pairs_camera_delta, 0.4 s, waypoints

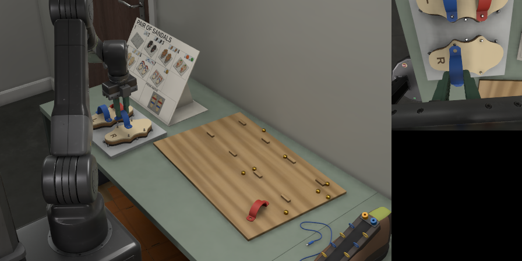R -254 -66 1808, 1 83 55, 78 -35 52, 22. Base. Camera 1071, -1 -83 -55

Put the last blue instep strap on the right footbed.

position x=-5 y=+14 z=+13 rotation rx=+0.2 ry=+0.0 rz=+0.3 grip=-22 | base forward=+0 left=+0 turn_left=+0.0
